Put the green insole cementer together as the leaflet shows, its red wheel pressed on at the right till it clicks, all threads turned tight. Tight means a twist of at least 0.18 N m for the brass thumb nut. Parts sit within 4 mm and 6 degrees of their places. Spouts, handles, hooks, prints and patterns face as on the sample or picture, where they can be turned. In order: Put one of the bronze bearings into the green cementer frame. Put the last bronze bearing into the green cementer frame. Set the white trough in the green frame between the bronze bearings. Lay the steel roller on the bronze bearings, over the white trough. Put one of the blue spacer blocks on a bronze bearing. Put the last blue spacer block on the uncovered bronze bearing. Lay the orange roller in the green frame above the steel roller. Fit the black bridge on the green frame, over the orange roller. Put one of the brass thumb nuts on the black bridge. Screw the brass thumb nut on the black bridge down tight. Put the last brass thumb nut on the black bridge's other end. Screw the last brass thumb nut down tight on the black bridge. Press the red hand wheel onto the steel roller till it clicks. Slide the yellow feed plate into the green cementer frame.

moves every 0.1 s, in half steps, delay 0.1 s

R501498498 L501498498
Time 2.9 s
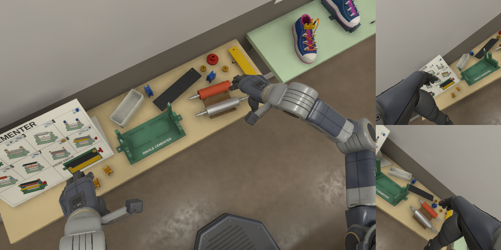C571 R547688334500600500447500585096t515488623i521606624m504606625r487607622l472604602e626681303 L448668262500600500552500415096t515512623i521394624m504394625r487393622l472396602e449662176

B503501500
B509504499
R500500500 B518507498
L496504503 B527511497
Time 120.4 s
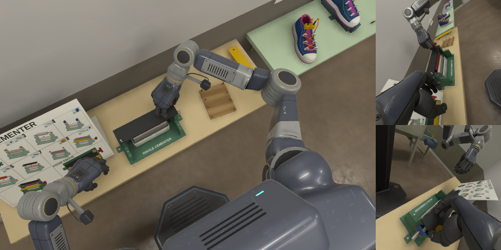C571 R486724341500600500435500424042t516516625i524573626m506573625r490540566l479539559e572677340 L434714279500600500449500414034t515478625i521429626m504429626r488428622l473426609e422707195

R455498516t497507499
R475500541t492504499
R503502552t491498500
R534502537t493493501
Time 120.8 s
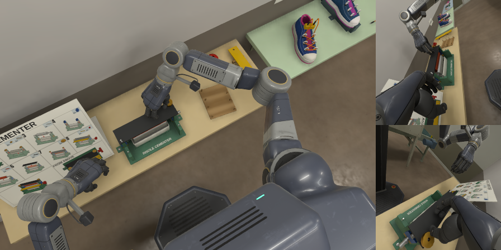C571 R479724344500600500435500424028t516530623i524573626m506573625r490540566l479539559e565676341 L433715278500600500449500414034t515478625i521429626m504429626r488428622l473426609e422707195

R553502511t497491501e539504496
R546500482t500491501e544502495
R529498456t505494501
R497498452t507499501
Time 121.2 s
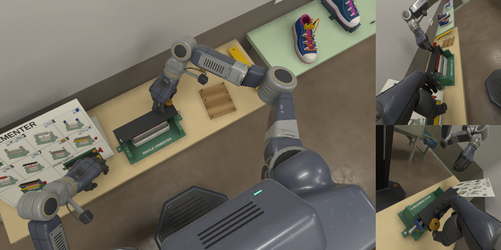C571 R487724345500600500435500424041t508517624i524573626m506573625r490540566l479539559e574677340 L434715279500600500449500414034t515478625i521429626m504429626r488428622l473426609e422707195

R468500462t506503500
R456500489t504506500
R455500519t499508500
R475500541t493507500
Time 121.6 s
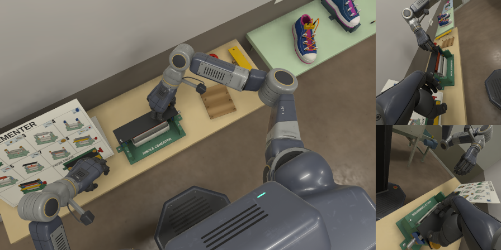C571 R482724340501600500435500424039t525519624i524573626m506573625r490540566l479539559e567677341 L434714278500600500449500414034t515478625i521429626m504429626r488428622l473426609e422707195

R503502552e488486505
R532502541t490493501
R552502517t494488501
R546500503t499486501
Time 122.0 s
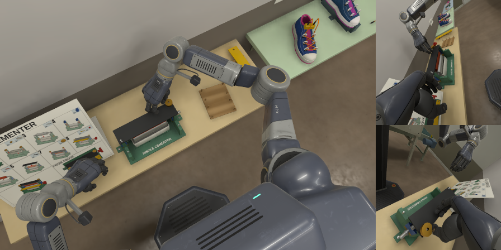C571 R482724348500600500435500424027t509531623i524573626m506573625r490540566l479539559e569676341 L433715279500600500449500414034t515478625i521429626m504429626r488428622l473426609e422707195

Rt506488502
R507500495t506493501
R499500497t504500500
Rt502504500
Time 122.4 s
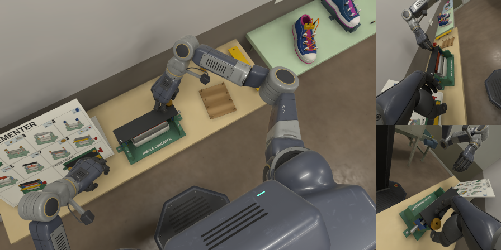C571 R487724347500600500435500424041t513517625i524573626m506573625r490540566l479539559e571677340 L434714278500600500449500414034t515478625i521429626m504429626r488428622l473426609e422707195

Rt501504500
hold
R502498501t500501500
hold
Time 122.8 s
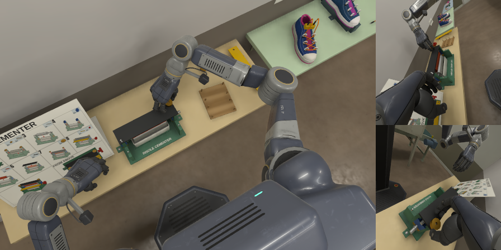C571 R487724348500600500435500424038t515520625i524573626m506573625r490540566l479539559e571677340 L433715279500600500449500414034t515478625i521429626m504429626r488428622l473426609e422707195

hold
hold
R506500481
R509500464
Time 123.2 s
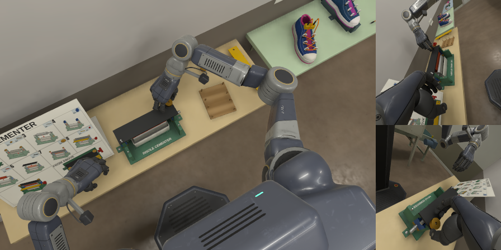C571 R487724346500600500435500424039t514519625i524573626m506573625r490540566l479539559e572677340 L433715279500600500449500414034t515478625i521429626m504429626r488428622l473426609e422707195

R498498458
R482498463t502505500e490500501
R466498479t501508499e472494505
R458498497t498509499e459492507
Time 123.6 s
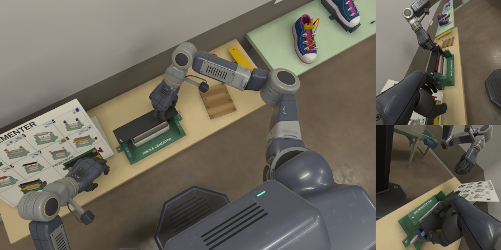C571 R484724340501600500435500424040t520518625i524573626m506573625r490540566l479539559e571677340 L434714278500600500449500414034t515478625i521429626m504429626r488428622l473426609e422707195

R463500521t495507499
R478500536t492502499
R503500540t492497500
R521500537t495495500
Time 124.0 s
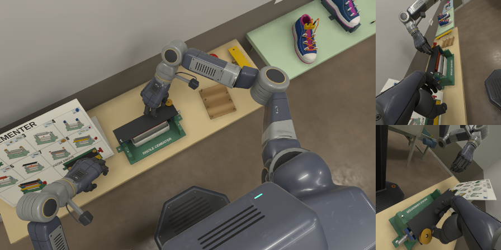C571 R479724346500600500435500424030t514528623i524573626m506573625r490540566l479539559e565676341 L433715278500600500449500414034t515478625i521429626m504429626r488428622l473426609e422707195

R521500528501494503500t498494501
R511498517499488502500t501496501
R508498507500480500500t502497501
R513498498501470498500t503499500
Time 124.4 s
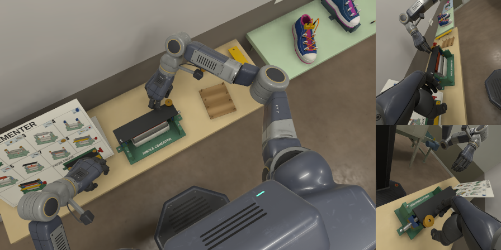C571 R482724350499600500442499418037t513521624i524573626m506573625r490540566l479539559e563675341 L434714279500600500449500414034t515478625i521429626m504429626r488428622l473426609e422707195

R518498496500466500500e479486504
R521498496500466500500t501500500e482486504
R522502494500468500500e483490502
R520502493500470500500
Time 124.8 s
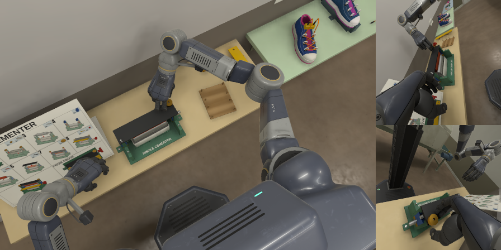C571 R486724350500600500465499406037t515521624i524573626m506573625r490540566l479539559e560673342 L434715279500600500449500414034t515478625i521429626m504429626r488428622l473426609e422707195

R512500495500480500500
hold
hold
hold
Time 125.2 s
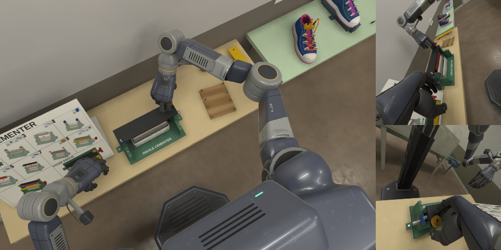C571 R487725349500600499474499404037t515521624i524573626m506573625r490540566l479539559e558673342 L433715279500600500449500414034t515478625i521429626m504429626r488428622l473426609e422707195

Rt500505500i500494500m500496500
hold
Ri500494499m500496500
Rt500504500i500494499m500496500
Rt500504500i500495500m500496500
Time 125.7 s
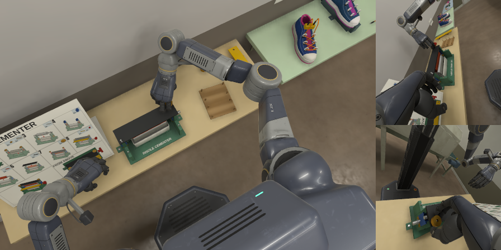C571 R487725349500600499474499404026t515526624i524566625m506568625r490540566l479539559e558673342 L434715279500600500449500414034t515478625i521429626m504429626r488428622l473426609e422707195

Rt500504500i500501500m500496500
R503500499t500499500m500495500
Rt500505499i499496499m500498499
Rt501516495i498490498m500494497r500500498l500501498
Rt502518495i498489498m500493497r500500497l501500497
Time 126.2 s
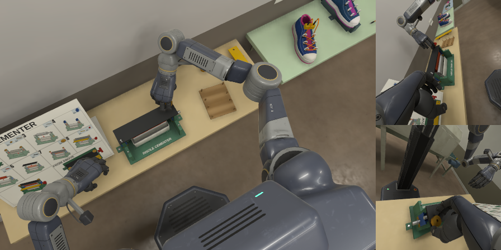C571 R487725349500600499474499404021t515529624i524564625m506565625r490540566l478539559e558673342 L433715278500600500449500414034t515478625i521429626m504429626r488428622l473426609e422707195

Rt502520494i499489497m500491497r500500497l501501497
Rt502520493m499490496r500500497l501501497
Rr500500497
Rr500500497l500500498
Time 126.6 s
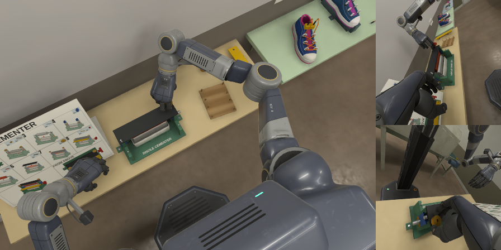C571 R488725349500600499473499404019t515530624i525564625m506565625r490540561l479540555e558673342 L433715279500600500449500414034t515478625i521429626m504429626r488428622l473426609e422707195

Rr500500497l500500498
hold
Ri498489496r500501497l500501498
R504500497502500501500
hold
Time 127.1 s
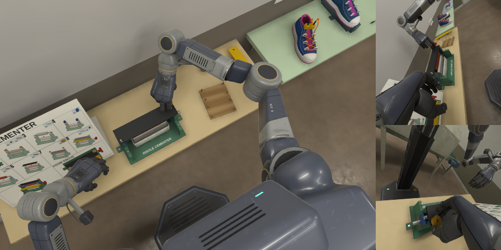C571 R488725349500600499474499404019t515530624i525564625m506565625r490541558l478541552e558673342 L434715279500600500449500414034t515478625i521429626m504429626r488428622l473426609e422707195

Rr500501499l500501499
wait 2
R504498497500528500500i498490497r499501499
R504498497500556500500
R503500499500564500500e562520491
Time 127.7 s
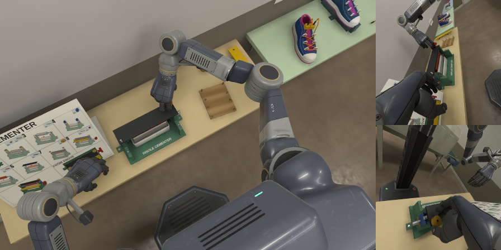C571 R488725349500600500465500406019t515530624i524563625m506565625r490542556l478542551e562674342 L433715279500600500449500414034t515478625i521429626m504429626r488428622l473426609e422707195

R503500499500564500500
R503498499500564500500t503523492i498488496m500489496e560512487
R503498499500564500500t504525491i497487496m500488495
R503500499500564500500t505528489i497485495m500486494
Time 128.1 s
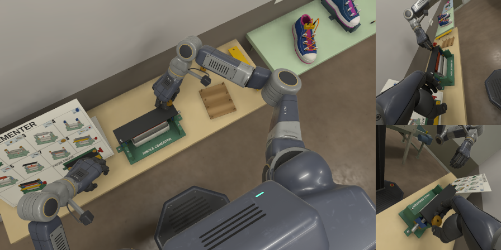C571 R488725349500600500425500434019t514530624i524563625m506565625r490542556l478542551e575678339 L434715278500600500449500414034t515478625i521429626m504429626r488428622l473426609e422707195

R502500501502566501500e550504484
R502498501502566501500t504525491i498486496m500488495
R502498501500564500500t504527490i498486495m499487495
R502500501500564500500t504528489i497485494m499486494e528484495
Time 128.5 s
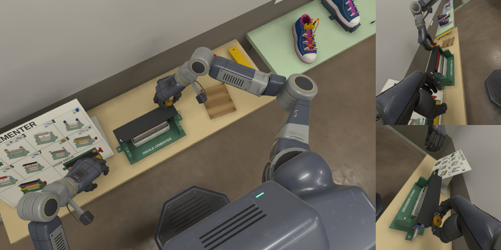C571 R488725349500600500401500484019t514530624i524563625m506565625r490542556l478542551e588679335 L434715278500600500449500414034t515478625i521429626m504429626r488428622l473426609e422707195

R502500501500566500500t506528489i497486495
R503498502500566500500t508528489
R503498504500562500500
R503498504500538500500
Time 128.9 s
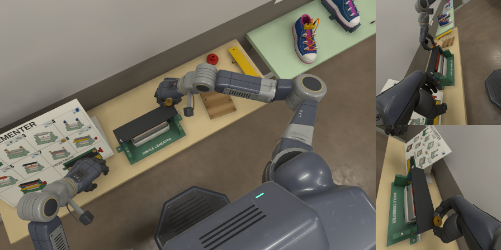C571 R488725348500600500405500532018t510531623i524562625m506565625r490542556l478542551e591677335 L433715278500600500449500414034t515478625i521429626m504429626r488428622l473426609e422707195

R504498505501514498500t512528489
hold
hold
R504500505501526498500t514528489i497487495
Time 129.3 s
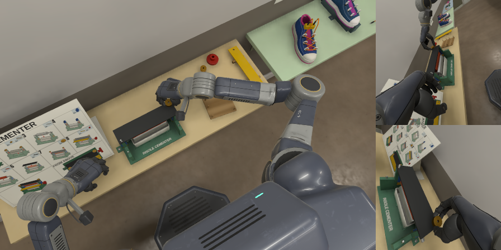C571 R487725348499600500409500542018t509531623i524561625m506565625r490542556l478542551e590677335 L433715278500600500449500414034t515478625i521429626m504429626r488428622l473426609e422707195

R504500505501544498500
R504498505500532500500
Rt515528489
R504498505501506498500
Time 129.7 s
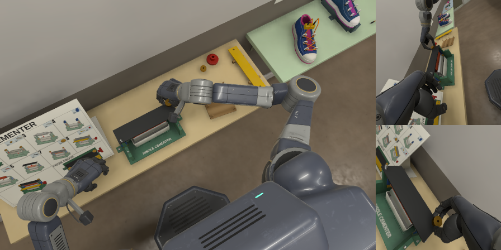C571 R487725348499600500419499559017t510531623i525561625m506565625r490542556l478542551e588680335 L433715278500600500449500414034t515478625i521429626m504429626r488428622l473426609e422707195

Rt516529488
hold
R504498505501506498500t517529488i496486495m499485494
R504498505501526498500e485502506
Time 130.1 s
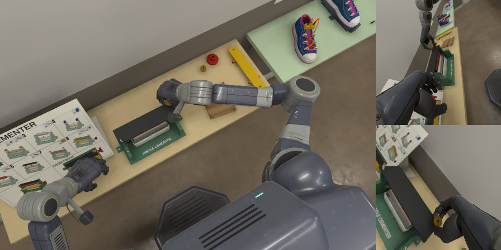C571 R487725348499600500420499560017t510531623i525561625m506565625r490542556l478542551e588680335 L433715278500600500449500414034t515478625i521429626m504429626r488428622l473426609e422707195

R504498505500542500500
R504498505500532500500
Rt518529488i496485494m500486494
R506498506501506498500
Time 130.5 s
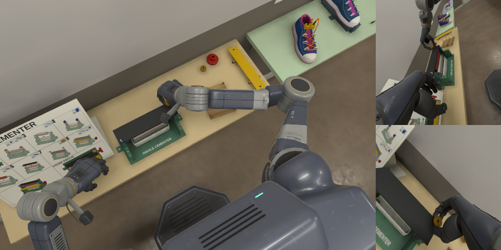C571 R487725348498600500433499574017t510531623i525561625m505564625r490542556l478542551e585681336 L433715278500600500449500414034t515478625i521429626m504429626r488428622l473426609e422707195

Rt519530487
R506498506499508497500
R506498506499528497500
R507498504501544498500e458504509
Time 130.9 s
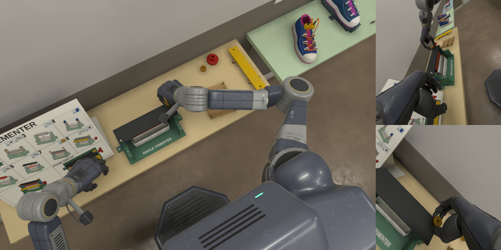C571 R487725348499600500436499577017t510531623i525561625m505564625r490542556l478542551e583682336 L433715278500600500449500414034t515478625i521429626m504429626r488428622l473426609e422707195

R507498504501534498500
hold
hold
R507500504499528497500
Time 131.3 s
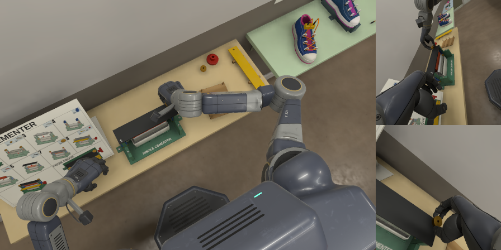C571 R487725348499600500450499587017t509531623i525561625m505565625r490542556l478542551e580682337 L433715278500600500449500414034t515478625i521429626m504429626r488428622l473426609e422707195

R507500504499548497500
R507498504501536498500
hold
R511498504499508497500
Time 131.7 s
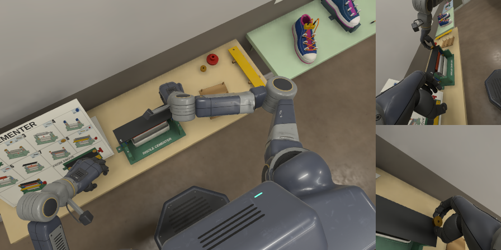C571 R487725348498600500468499595017t507531623i525560625m505565625r490542556l478542551e574684337 L433715278500600500449500414034t515478625i521429626m504429626r488428622l473426609e422707195

hold
Ri496485493m500485493
R503498499500500500500
hold
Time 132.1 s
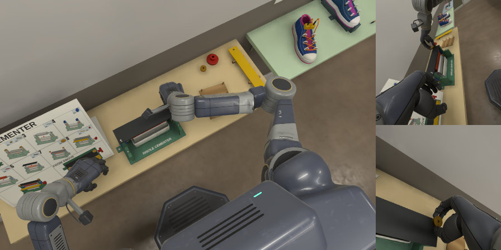C571 R487725348498600500469500595016t507531623i525560624m506565625r490542556l478542551e574685337 L433715278500600500449500414034t515478625i521429626m504429626r488428622l473426609e422707195

R505498498
hold
R501498498500500500500
Rm499484492
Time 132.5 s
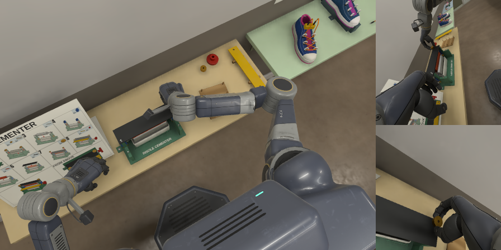C571 R487725348498600500467499594016t507531623i525560624m506565625r490542556l478542551e574685337 L433715279500600500449500414034t515478625i521429626m504429626r488428622l473426609e422707195

hold
hold
Rt519529488i496486494m499485493
Rt511514497i498494498m500493498
Rt501500500i501500500m501500500
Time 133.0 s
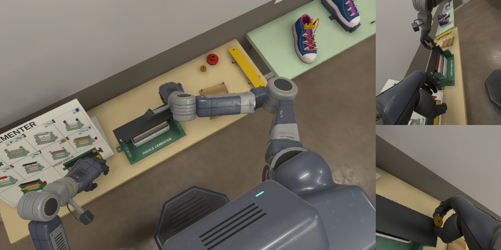C571 R487725348498600500466499594016t507531623i524560624m505565624r490542556l478542551e574685337 L434715279500600500449500414034t515478625i521429626m504429626r488428622l473426609e422707195

Rt501498500i500502500m501501500
Rt502497500i500503500m500502500
Rt502496500i500504500m500503500
Rt504491501i500510501m500508500r500499502l500499502
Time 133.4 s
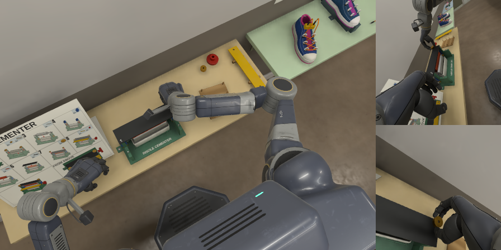C571 R486725348498600500467499594022t506528623i525562624m506568625r490542556l478542551e574685337 L433715278500600500449500414034t515478625i521429626m504429626r488428622l473426609e422707195

Rt506493501i500511501r500499504
Rt506496501i499507501m500503500r501497505l501498505
Rm500498500r500499506l501499503
Rt502500500i499500500
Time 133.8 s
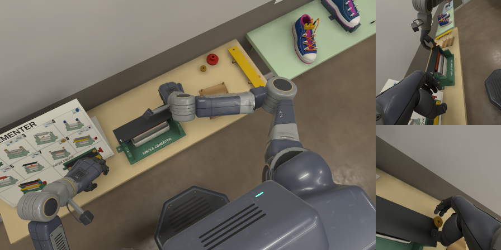C571 R487725348498600500467499594038t513521624i525572625m506575625r490540561l478540555e574685337 L434715279500600500449500414034t515478625i521429626m504429626r488428622l473426609e422707195

Rt502500500m500499500r500501503l500500502
Rr500500502
Rr500500502
Rl500500502
hold
